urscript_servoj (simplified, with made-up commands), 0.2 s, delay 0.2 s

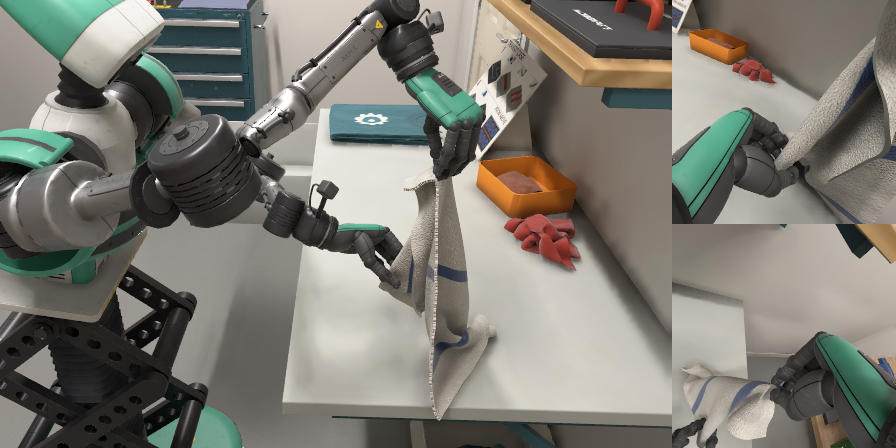R joints 120 22 -82 72 67 -105 75, 611 -118 1170, -1 1 -100, 83 -55 -1, 1, tips 16 33 124, 22 49 125, 3 47 126, -13 47 122, -28 49 109. L joints 58 16 -68 107 -8 -90 137, 564 -62 938, 63 -52 -57, -65 -76 -1, 14, tips 15 -31 124, 21 -61 125, 4 -58 126, -12 -61 121, -28 -59 109. Torso joints 220. Base. Camera 461 -874 1520, -1 86 -51, 100 2 2
right: servoj([2.0950, 0.3820, -1.4302, 1.2502, 1.1645, -1.8347, 1.3108])
right: rq_move(253)
right: set_thumb([0.016, 0.033, 0.124])
right: set_index([0.022, 0.049, 0.125])
right: set_middle([0.003, 0.047, 0.126])
right: set_ring([-0.013, 0.047, 0.122])
right: set_little([-0.028, 0.049, 0.109])
left: servoj([1.0063, 0.2711, -1.1877, 1.8723, -0.1440, -1.5686, 2.3888])
left: rq_move(219)
left: set_thumb([0.015, -0.031, 0.124])
left: set_index([0.021, -0.061, 0.125])
left: set_middle([0.004, -0.058, 0.126])
left: set_ring([-0.012, -0.061, 0.121])
left: set_little([-0.028, -0.059, 0.109])
set_torso([0.220])
set_base([0.000, 0.000, 0.0000])

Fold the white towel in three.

right: servoj([2.0956, 0.3801, -1.4301, 1.2489, 1.1646, -1.8357, 1.3114])
right: rq_move(255)
right: set_thumb([0.021, 0.076, 0.100])
right: set_index([0.017, 0.023, 0.111])
right: set_middle([0.005, 0.035, 0.119])
right: set_ring([-0.013, 0.048, 0.122])
right: set_little([-0.028, 0.050, 0.109])
left: servoj([1.0216, 0.3196, -1.1535, 1.9238, -0.0646, -1.5555, 2.3135])
left: rq_move(255)
left: set_thumb([0.015, -0.038, 0.124])
left: set_index([0.021, -0.054, 0.125])
left: set_middle([0.004, -0.048, 0.126])
left: set_ring([-0.012, -0.054, 0.121])
left: set_little([-0.027, -0.050, 0.109])
